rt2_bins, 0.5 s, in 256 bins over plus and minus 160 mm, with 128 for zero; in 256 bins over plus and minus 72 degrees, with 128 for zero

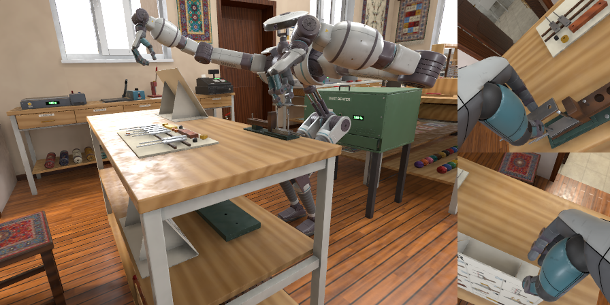R 853 -383 1149, -51 19 -84, 86 11 -50, 30, tips 21 33 153, 30 83 154, 6 83 154. L 574 549 944, -3 17 -98, -99 -16 1, 8, tips 22 -38 153, 23 -77 155, 9 -55 78. Camera 1108 1272 1034, -39 -88 -29, -91 42 -4

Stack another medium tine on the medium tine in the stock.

0 128 128 128 128 128 128 192 128 128 128 128 128 128 128 128 128 127 128 122 128 128 127 255 128 128 128 128 128 128 128 128 128
